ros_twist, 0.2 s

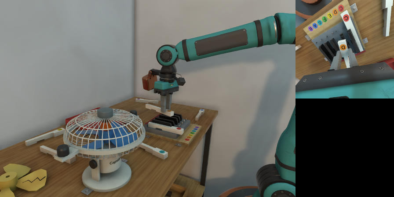R 529 1 105, 1 0 -100, 42 91 0, 22. Camera 344 803 373, 30 -91 -27, -95 -32 2

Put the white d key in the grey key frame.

twist: {linear: {x: -0.139, y: 0.086, z: -0.041}, angular: {x: -0.02, y: -0.01, z: 0.60}}
gripper: {position: 0.000}
